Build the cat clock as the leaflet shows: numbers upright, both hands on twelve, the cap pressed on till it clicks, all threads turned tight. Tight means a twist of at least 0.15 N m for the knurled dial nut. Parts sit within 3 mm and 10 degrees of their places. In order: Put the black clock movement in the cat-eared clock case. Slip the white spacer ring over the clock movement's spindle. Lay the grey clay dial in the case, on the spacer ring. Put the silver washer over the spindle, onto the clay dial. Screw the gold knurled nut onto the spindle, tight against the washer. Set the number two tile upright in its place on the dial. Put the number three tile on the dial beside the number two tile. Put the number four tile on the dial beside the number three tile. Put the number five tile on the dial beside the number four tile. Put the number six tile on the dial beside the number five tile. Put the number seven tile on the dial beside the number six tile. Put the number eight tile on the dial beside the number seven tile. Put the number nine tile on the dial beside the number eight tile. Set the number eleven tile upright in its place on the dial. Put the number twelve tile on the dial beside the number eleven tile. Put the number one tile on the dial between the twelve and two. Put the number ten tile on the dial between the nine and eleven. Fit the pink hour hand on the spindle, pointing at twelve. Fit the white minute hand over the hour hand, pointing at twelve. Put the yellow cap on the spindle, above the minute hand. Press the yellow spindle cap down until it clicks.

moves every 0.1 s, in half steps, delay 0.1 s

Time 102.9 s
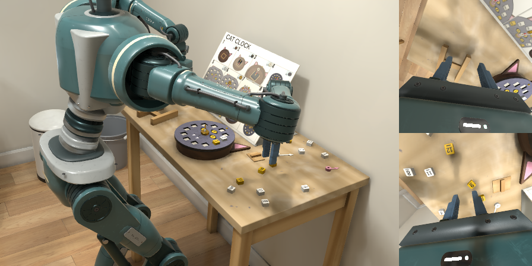C528 R562669529499600500464500593031e546597457 L487659632500600500584500445060e426582669

R589516437500510498500e491494484
R575514446500508498500
R555510460
R532506475500502500500
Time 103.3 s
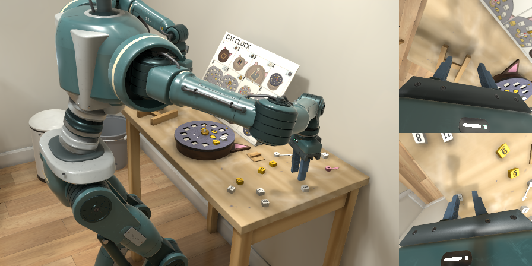C528 R581672516500600500471500596031e544597454 L487659632500600500584500445060e426582669

hold
hold
R500500502
hold
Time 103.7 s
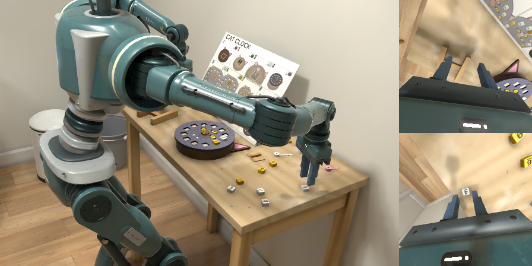C528 R585673513500600500471500596031e543597454 L487659632500600500584500445060e426582669

hold
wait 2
R500518500
R500536500
R500538500
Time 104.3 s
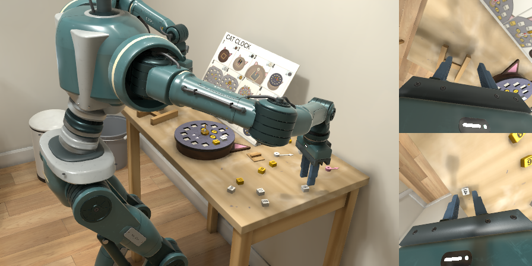C528 R585674513500600500471500596031e544598454 L487659632500600500584500445060e426582669

R500528500
R500514500
hold
hold
